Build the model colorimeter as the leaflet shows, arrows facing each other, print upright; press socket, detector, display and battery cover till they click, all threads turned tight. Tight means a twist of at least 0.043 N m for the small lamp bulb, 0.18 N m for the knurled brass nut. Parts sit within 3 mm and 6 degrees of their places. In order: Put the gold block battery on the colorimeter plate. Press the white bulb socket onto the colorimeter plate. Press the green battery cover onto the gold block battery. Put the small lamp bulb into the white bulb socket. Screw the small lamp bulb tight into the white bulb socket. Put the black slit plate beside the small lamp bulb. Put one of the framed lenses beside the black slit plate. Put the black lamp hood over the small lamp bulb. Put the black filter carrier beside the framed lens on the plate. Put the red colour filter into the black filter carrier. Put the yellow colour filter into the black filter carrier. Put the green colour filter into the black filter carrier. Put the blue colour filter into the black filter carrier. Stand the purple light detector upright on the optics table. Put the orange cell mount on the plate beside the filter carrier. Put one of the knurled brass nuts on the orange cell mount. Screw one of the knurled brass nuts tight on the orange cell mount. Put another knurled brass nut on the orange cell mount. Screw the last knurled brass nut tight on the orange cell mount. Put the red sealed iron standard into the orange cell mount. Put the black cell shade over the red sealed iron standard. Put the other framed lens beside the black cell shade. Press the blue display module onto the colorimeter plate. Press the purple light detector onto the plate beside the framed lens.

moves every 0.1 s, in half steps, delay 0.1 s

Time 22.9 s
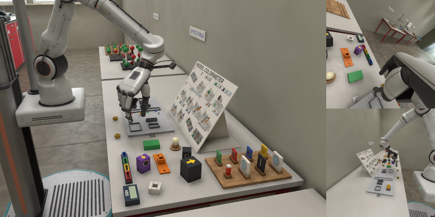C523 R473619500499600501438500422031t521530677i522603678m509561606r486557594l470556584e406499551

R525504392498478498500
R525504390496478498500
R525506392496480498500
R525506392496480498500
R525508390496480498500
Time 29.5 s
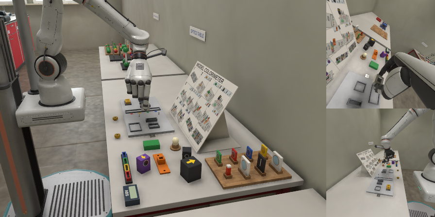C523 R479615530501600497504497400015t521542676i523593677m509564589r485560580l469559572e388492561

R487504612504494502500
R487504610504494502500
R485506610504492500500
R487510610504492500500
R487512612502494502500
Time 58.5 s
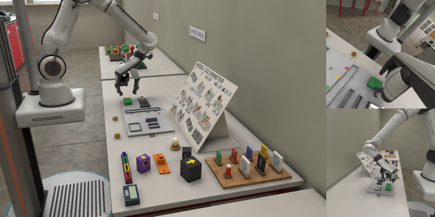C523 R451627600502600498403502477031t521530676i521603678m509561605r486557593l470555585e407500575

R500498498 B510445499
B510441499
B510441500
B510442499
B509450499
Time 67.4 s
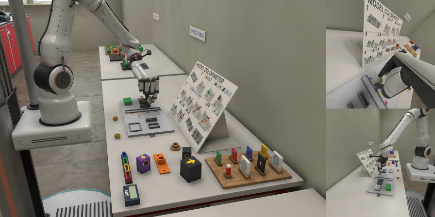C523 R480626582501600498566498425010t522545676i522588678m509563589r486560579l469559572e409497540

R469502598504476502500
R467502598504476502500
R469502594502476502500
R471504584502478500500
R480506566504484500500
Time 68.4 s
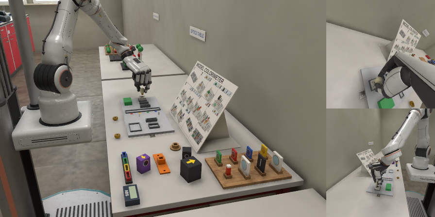C523 R469628616500600500585499447010t522545676i522588678m509563589r486560579l469559572e407502553

R500498498502500500500
hold
R500500496
R500504492
R498506490t502507499r499501500
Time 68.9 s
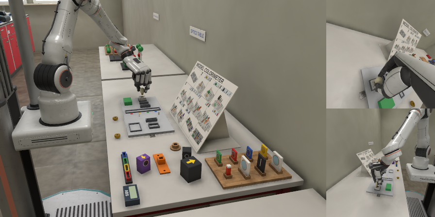C523 R469629616500600500585500447010t522545676i522588678m509563589r486560579l469559572e407502553

R498506490
R500506490
R500508492
R500508496
R498508498
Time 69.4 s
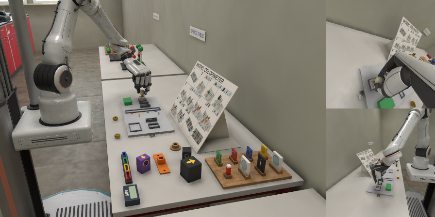C523 R469631614500600501585500447010t522544676i522588678m509563589r485561580l469559572e407502553

R498508498
R500508498
R500498498
hold
hold
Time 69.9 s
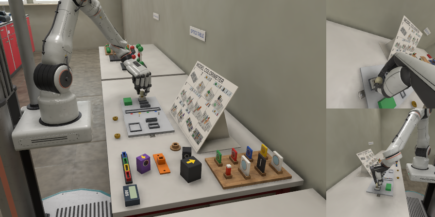C523 R469632614500600501585500447010t523544677i522588677m509563589r485561580l469559572e407503553

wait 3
Rt500509498i501492498
Rt500501499i500499499m500500502r500499502l500499502
Rt500495500i500505500m500500503r500499503
Rt497496500i503504500m500499504r500499503l501499503
Rt490499500i509502500m500499504r500500503
Rt484504500i515496500m500500503r500500503l501500502
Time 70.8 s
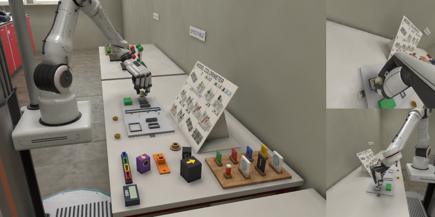C523 R469632614500600501585500447016t521540677i524592677m509563593r485559583l469558575e408503553

Rt484508500i515492500m500500503l501500502
Rt491508500i509492500r500500502
Rt499509500i501492499m500500502
Rt506509499i496491498r500499501l500500501
Rt507509499i494491498r500499501
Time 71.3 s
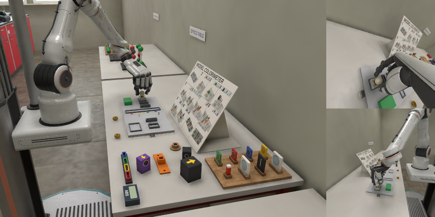C523 R469632614500600501585500447001t504550677i541582677m509563597r486559586l469558577e408503553

Rt508505500i496495499m500500501
Rt508504500i496496499r500500501l501500501
Rt509504499i495497498
Rt510504499i494497498
Rt511504498i493497497
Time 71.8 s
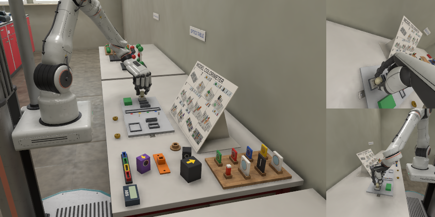C523 R469632614500600501585500447002t508549677i536581678m509563598r486559587l469558579e407503553

Rt512505498i493496498m500500501
Rt512507498i494494498
Rt511508498i495493498r500500501
hold
Rt503499499i498502500
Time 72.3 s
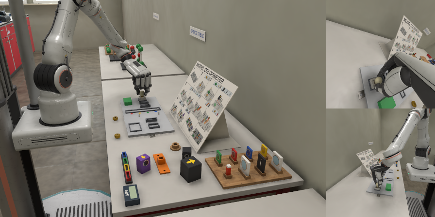C523 R469632614500600500585500447010t520544677i524587678m509563599r486559588l469558579e408503553

Rt501496499i499505500
Rt500496500i501505500
Rt494498500i506502500
R500500498t486502500i512498500
Rt483507500i515493500
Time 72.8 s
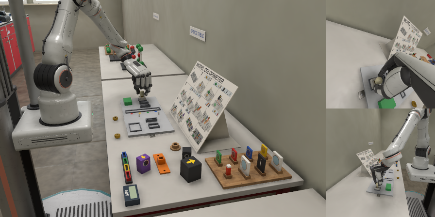C523 R469632614500600501585500447016t520540677i525592678m509563599r486559588l469558579e407503553

Rt488509500i512492500
R498498498t496509500i505492499
Rt503509499i497492498
Rt507509499i495491498
Rt508506500i496494499
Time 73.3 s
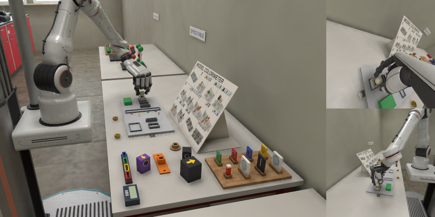C523 R469632614500600501585500447000t504551677i540580677m509563599r486559588l469558579e407503553

Ri496495499
Rt508504499i495496498
Rt509504499i494497498
Rt511504498i493496497
Rt512505498i493496498
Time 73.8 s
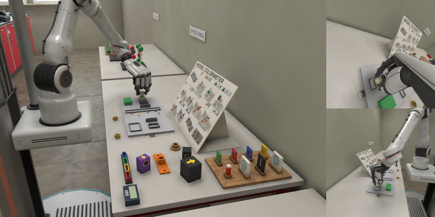C523 R469632614500600501585500447003t509548677i535583678m509563599r486559588l469558579e407503553

Rt511506498i493495498
Rt510508498i494494498
Rt509509498i496493498
Rt504499500i497501500
Rt502496499i499504499
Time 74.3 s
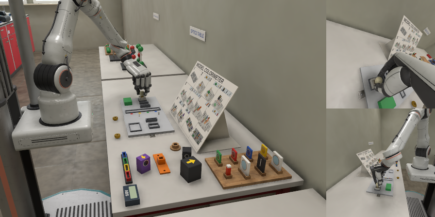C523 R469632614500600500585500447009t521544677i523587678m509563599r486559588l469558579e407503553

Rt501495499i500505499
Rt496497500i504503500
Rt489501500i510500500
Rt483506500i515495500
Rt484509500i514492500
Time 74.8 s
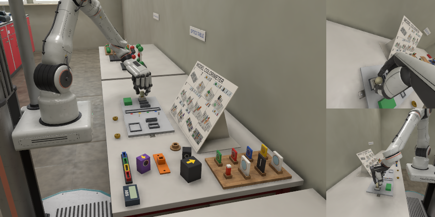C523 R469632614500600501585500447016t517540677i528592677m509563599r486559588l469558579e407503553

Rt492508500i507492500
Rt501509499i500492499
Rt507509499i495491498
Rt507508499i495491498
Rt508505500i496495499
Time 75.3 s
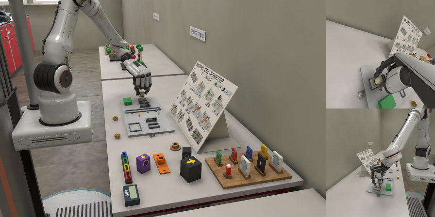C523 R469632614500600501585500447000t505552677i539580677m509563599r486559588l469558579e407503553

Rt508504500i496496499
R500500498t510504499i495497498
Rt511504498i494497497
Rt511504498i493496497
Rt512505498i493495498
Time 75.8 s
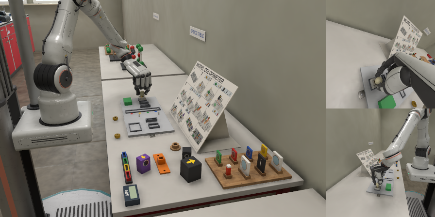C523 R469632614500600500585500447004t510548677i533583677m509563599r486559588l469558579e408503553

Rt511507498i494494498
Rt510508498i495493498
Rt508509498
Rt504498500i498503500
Rt502495500i499505500
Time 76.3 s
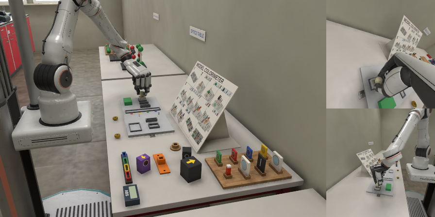C523 R469632614500600500585500447010t521544677i523587678m509563599r486559588l469558579e408503553

Rt499496500i502504500
Rt492499500i508502500
Rt485504500i514497500
Rt483508500i515493500
Rt489509499i510492499
